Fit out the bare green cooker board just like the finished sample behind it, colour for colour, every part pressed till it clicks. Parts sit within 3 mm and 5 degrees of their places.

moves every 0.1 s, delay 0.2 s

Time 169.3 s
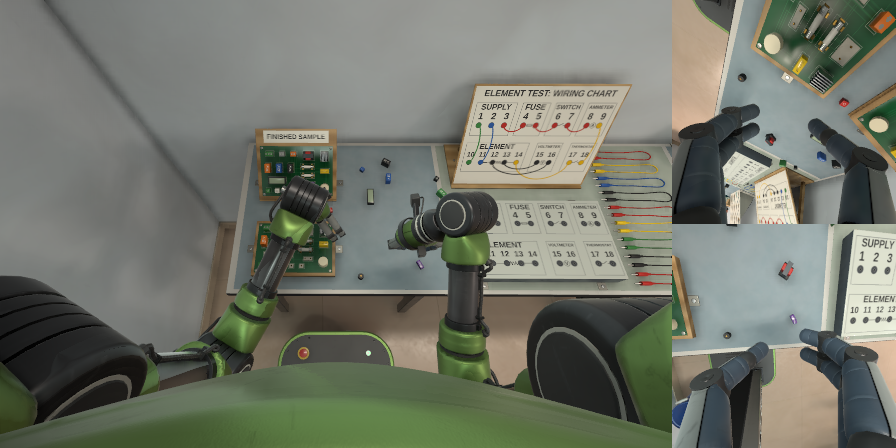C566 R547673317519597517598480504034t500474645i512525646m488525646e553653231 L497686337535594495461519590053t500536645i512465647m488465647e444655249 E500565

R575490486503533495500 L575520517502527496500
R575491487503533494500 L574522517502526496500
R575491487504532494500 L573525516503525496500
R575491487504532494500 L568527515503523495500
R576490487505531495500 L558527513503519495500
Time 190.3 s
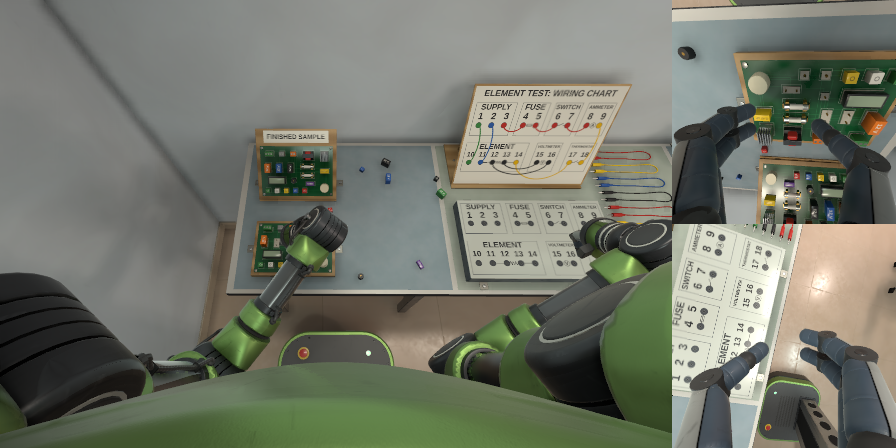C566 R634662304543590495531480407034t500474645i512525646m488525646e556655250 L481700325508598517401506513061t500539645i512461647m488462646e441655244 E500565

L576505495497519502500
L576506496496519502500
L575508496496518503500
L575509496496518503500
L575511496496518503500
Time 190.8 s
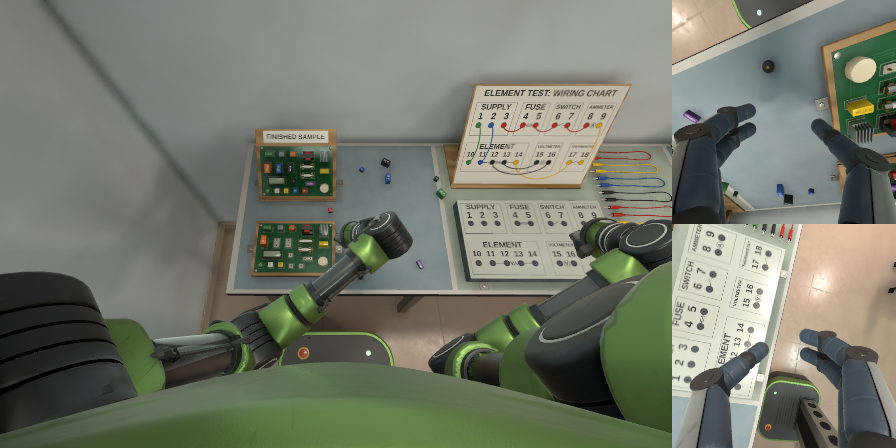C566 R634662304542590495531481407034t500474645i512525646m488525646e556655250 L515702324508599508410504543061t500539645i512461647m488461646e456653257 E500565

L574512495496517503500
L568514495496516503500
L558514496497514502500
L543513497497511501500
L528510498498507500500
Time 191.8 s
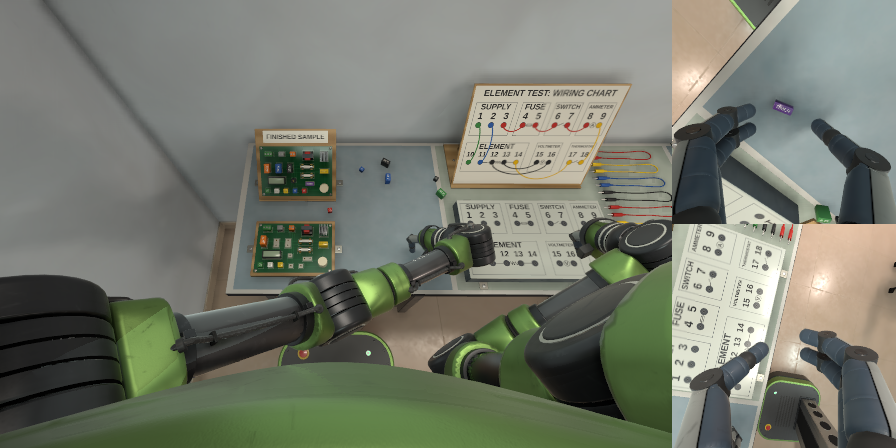C566 R634662303542590495531481407034t500474645i512525646m488525646e555655249 L559712322501600498430503571061t500539645i512461647m488461646e496633273 E500565

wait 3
L499506499t500492500i500508500m500508500
L500512498500501500500t500488500i500512500m500512500
L500515498i500512500m500512500
L499513498t500492498i500506499m500506499
L499509499t500497500i500502500m500502500
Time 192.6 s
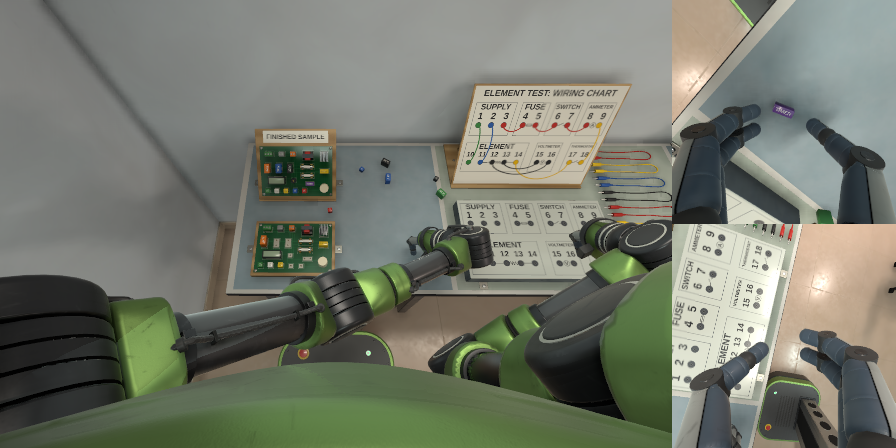C566 R634662304542590495531481407034t500474645i512525646m488525646e555655250 L559715322501600498430503572045t500531646i512469647m488469646e497632273 E500565

L499507499t500492498i500506499m500506499
L499505500t500484495i500513497m500513497
L499504499t500497500i500503500m500503500
Lt500506502i500497501m500497501
L499501499t500511504i500494502
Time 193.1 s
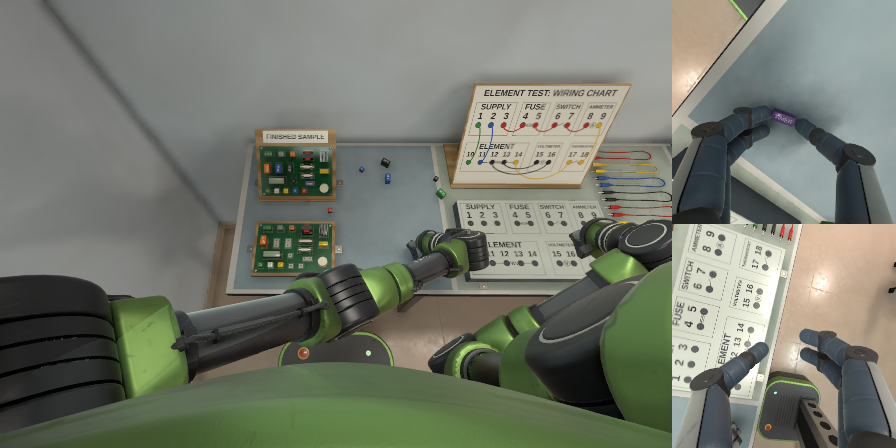C566 R634662304542590495531481407034t500474645i512525646m488525646e555655250 L559719322501600498431503572021t500518642i512479645m488480645e499630274 E500565

Lt500512503i500494501m500495501
Lt500512503i500495501m500496501
Lt500513503m500498501
Lt500513503i500498501m500499500
Li500500501
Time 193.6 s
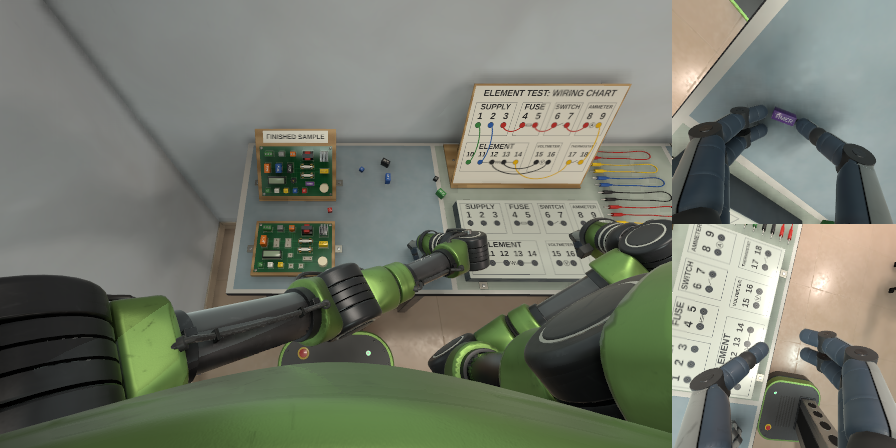C566 R634662304542590495531481407034t500474645i512525646m488525646e555655250 L559719322501600498431502572032t500523644i512473647m488474647e499629275 E500565

Lt500512503i500502500
Lt500512502
Lt500502502i500506499m500504500
L496503500t500491501i500513499m500512500
L496502500t500489500
Lt500498500i500502500m500501500
Lt500493498i500503499m500502499
Lt500491496i500506497m500503498
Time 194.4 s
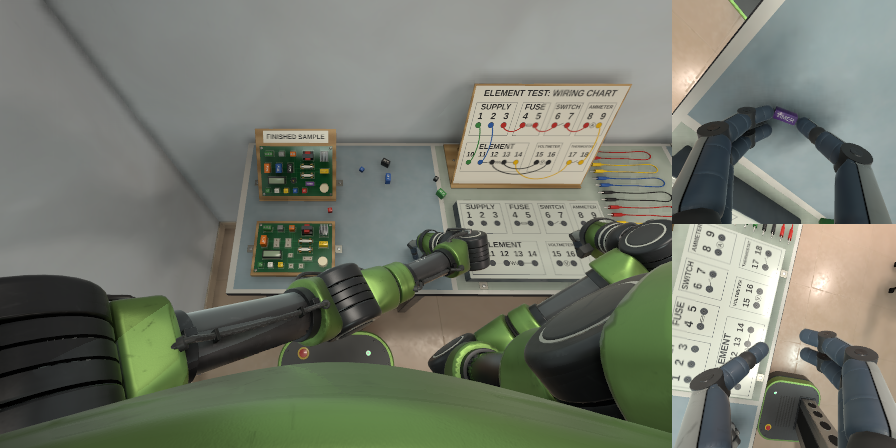C566 R634662304542590495531481407034t500474645i512525646m488525646e555655250 L559718322501600499431502572023t500522646i512482647m488482647e499630275 E500565

Lm500505498
Li500507498
Lt500494499i500508498
hold
hold
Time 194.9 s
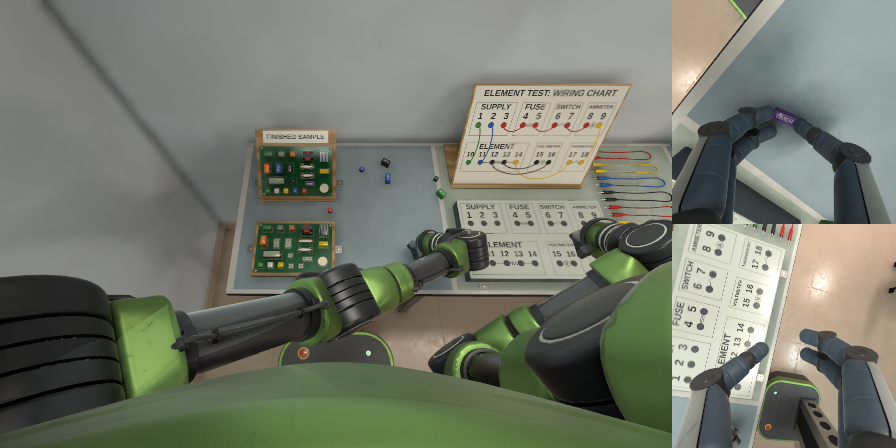C566 R634662304542590495531481407034t500474645i512525646m488525646e555655250 L559719322501600498431502572017t500518644i512481646m488486645e499630274 E500565

L499499499i500509497
L499496499
L499491500
L498485500500499499500
L495479498501490496500
L491477496502479492500
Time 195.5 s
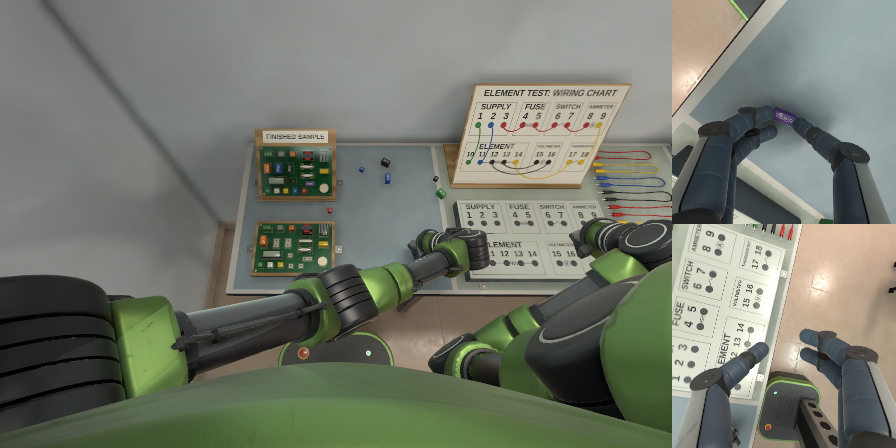C566 R634662303542590495531481407034t500474645i512525646m488525646e555655250 L559718322501600498431503572017t500518645i512481646m488486644e498630274 E500565

L485478494503467487500
L480482494504458483500
L476486495504452480500
L473488495503449479500
L471490496501449478500
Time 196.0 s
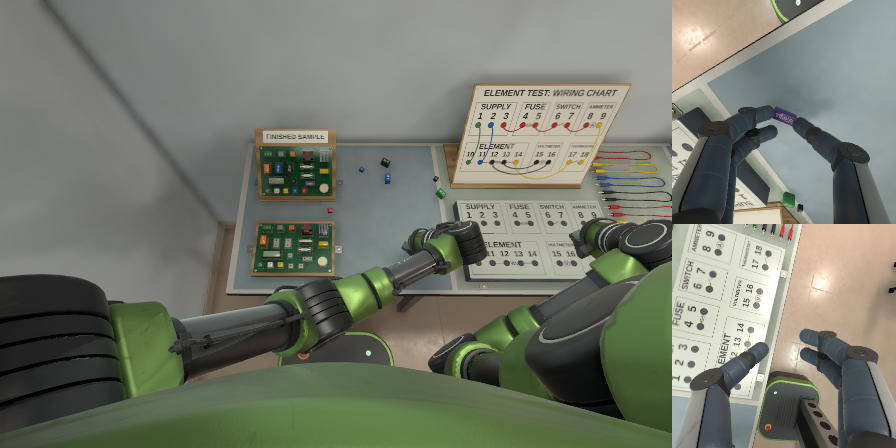C566 R634662303542590495531481407034t500474645i512525646m488525646e555655250 L555709321516599505411512543017t500518645i512481646m488486644e486640270 E500565

L470490497500449478500
L469491499499449478500
L467492500497449478500
L465492501496449479500
L463492502494448479500i500510497m500501500
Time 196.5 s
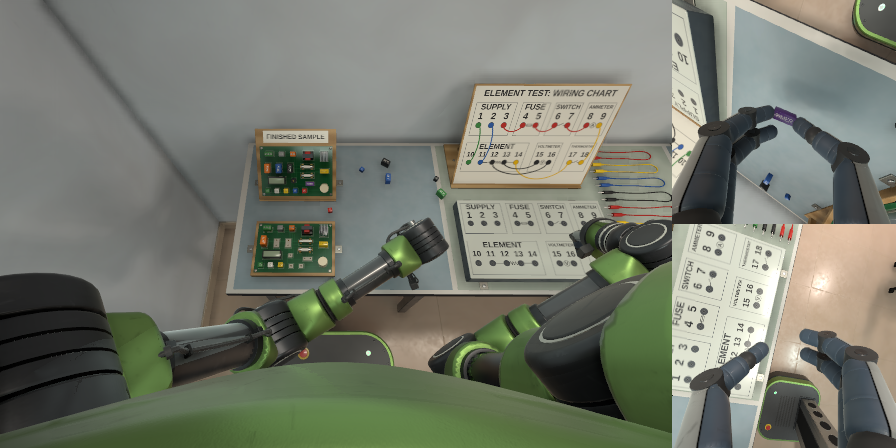C566 R634662304542590495531481407034t500474645i512525646m488525646e555655250 L543703320535589530416544469017t500518645i512481646m488486644e466650261 E500565

L462493503492448480500
L460494504491448481500
L459495504490449482500
L458496504488449483500
L457497504487449483500
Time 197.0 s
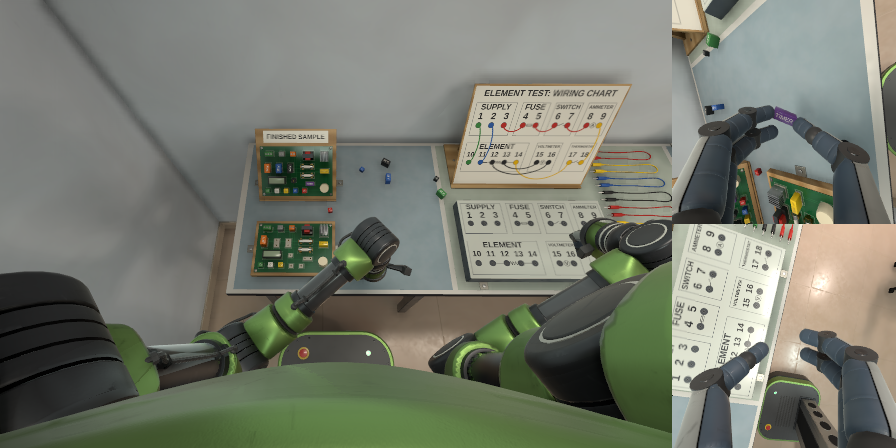C566 R634662304542590495531481407034t500474645i512525646m488525646e556655250 L527700322529582550482556419017t500518645i512481646m488487644e449654252 E500565

L456499504485448484500
L455501503484448485500
L454503502483449487500
L454506501482449488500
L454509501481449489500
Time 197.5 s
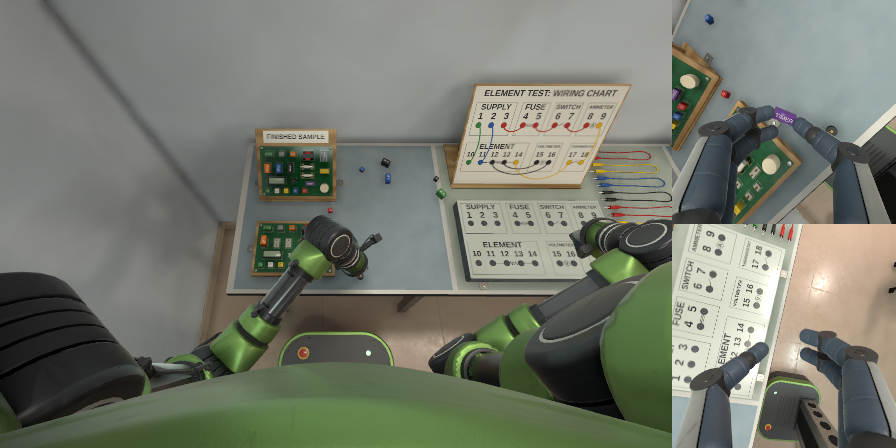C566 R634662304542590495531481407034t500474645i512525646m488525646e556655250 L507699324509588547562532428017t500518645i512481646m488487644e439655242 E500565

L455513499480449491500
L457516498480451493500
L462518497481456495500
L469518496484464496500
L479515496488474498500
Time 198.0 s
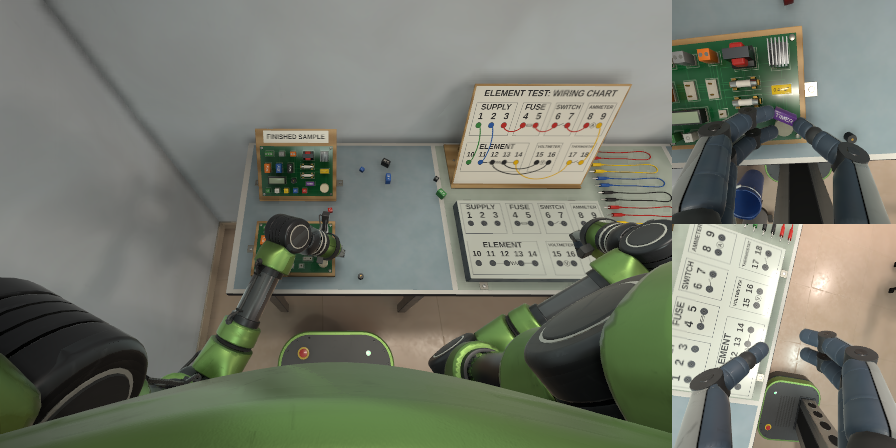C566 R634662304542590495531481407034t500474645i512525646m488525646e556655250 L486704323497598520600505492017t500518645i512481646m488487644e437654234 E500565

L486510496492483499500
L493505498
L497502498499497501500
hold
Li500511496
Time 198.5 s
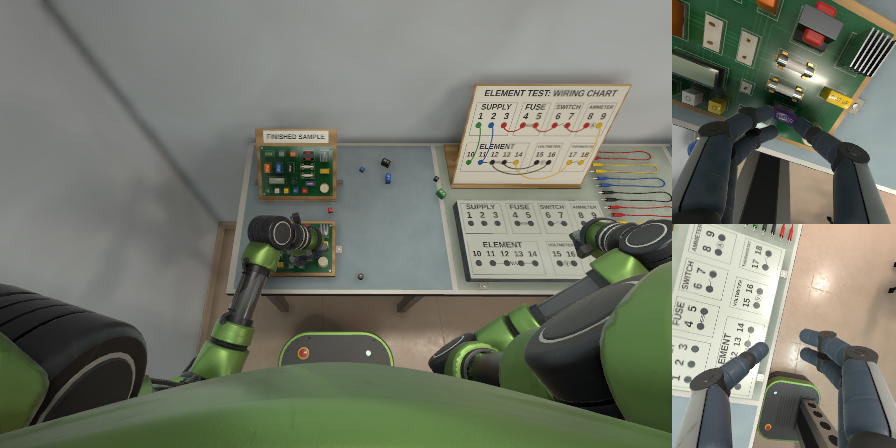C566 R634662304542590495531481407034t500474645i512525646m488525646e556655250 L477711321497600500595503530017t500518645i512481646m488487644e439654233 E500565

hold
hold
hold
hold
hold
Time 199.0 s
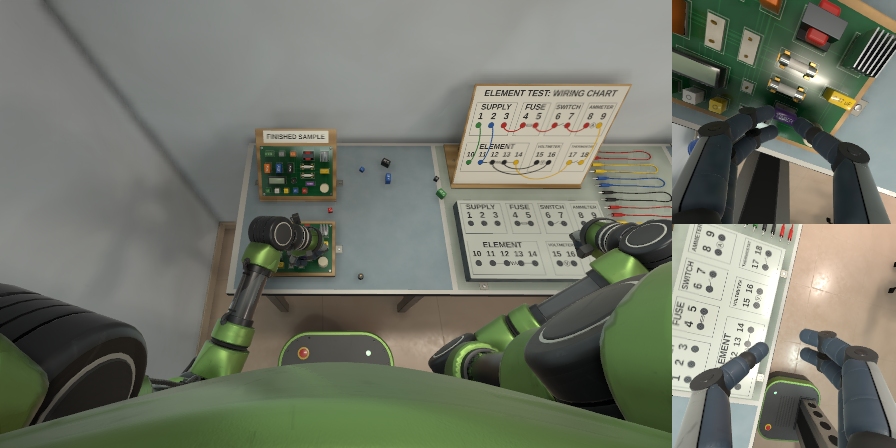C566 R634662304542590495531481407034t500474645i512525646m488525646e556655250 L477711321496600500595504531017t500518645i512482646m488487644e439654233 E500565

L499500500500498500500
L499501500499497500500
L499504499
L499505499
L499504499
hold
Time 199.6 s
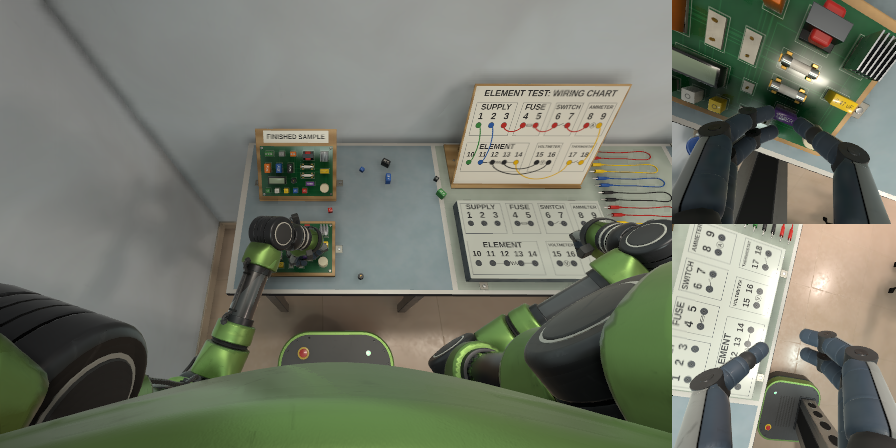C566 R634662304542590495531481407034t500474645i512525646m488525646e556655250 L476712321496600499594504533017t500518645i512482646m488487644e439654233 E500565

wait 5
Lt500497499i500505498
Lt500499500i500501500
Lt500502500i500499500m500498500
Lt500503500i500497500m500497500
Lt500504500i500496500m500495500
hold
Li500499500m500496501
Lt500501500i500499500m500496501
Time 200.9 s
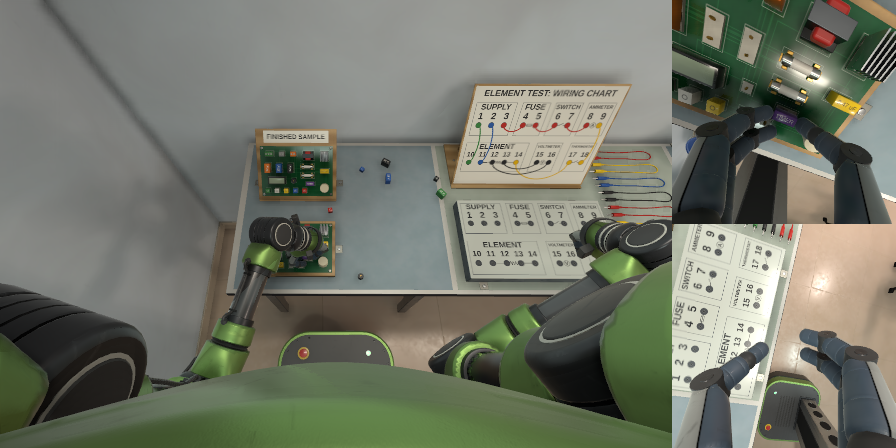C566 R634662304542590495531481407034t500474645i512525646m488525646e556655250 L476712321496600499594504533023t500522645i512479646m488485644e439654233 E500565

Lt500501500m500496502
L500498499m500496501
L500496499m500497501
L500492499
L498489499499500501500
L495487499499500503500
